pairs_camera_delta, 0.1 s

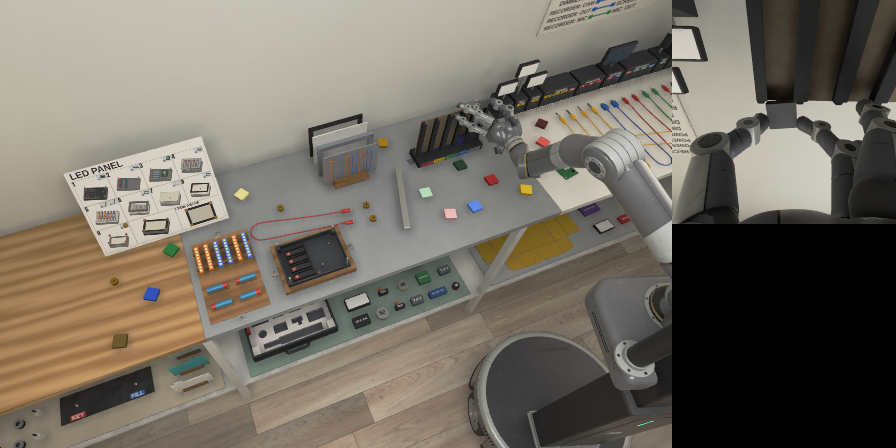R 522 -415 1591, -36 -82 46, -93 28 -22, 36, tips 0 -32 176, 30 101 173, 0 27 178, -30 111 168. Base. Camera 1334, 0 -54 -84

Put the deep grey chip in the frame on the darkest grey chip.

position x=+2 y=-1 z=+2 rotation rx=-2.1 ry=-4.4 rz=+2.3 grip=-15 thumb thumb_x=+0 thumb_y=+4 thumb_z=-1 index index_x=+0 index_y=+0 index_z=+0 middle middle_x=+0 middle_y=-8 middle_z=-2 ring ring_x=+0 ring_y=+1 ring_z=+0
